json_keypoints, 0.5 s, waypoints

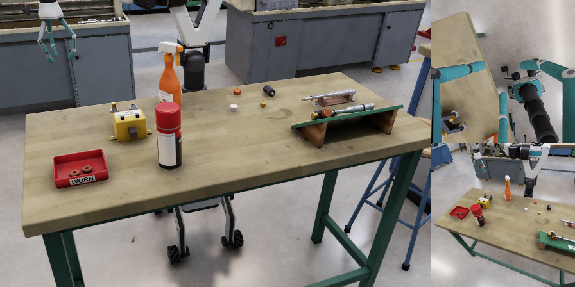R 120 -574 1169, 1 0 -100, -71 70 0, 65, tips 0 -39 199, 34 20 200, -34 19 199. Base. Camera 1678 -504 1714, -79 29 -54, 33 94 3
{"arm": {"points": [119.2, -574.3, 1289.0, 150.3, -603.8, 1169.0, 89.5, -543.9, 1168.9], "thumb": [0.0, -39.3, 199.4], "index": [34.0, 19.5, 199.5], "middle": [-33.6, 19.4, 199.5]}, "base": [0.0, 0.0, 0.000]}

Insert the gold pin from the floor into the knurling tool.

{"arm": {"points": [108.6, -582.6, 1290.7, 140.4, -611.8, 1170.8, 77.8, -552.8, 1170.7], "thumb": [0.0, -38.8, 199.4], "index": [33.6, 19.9, 199.5], "middle": [-33.3, 19.9, 199.5]}, "base": [0.0, -0.1, 0.000]}
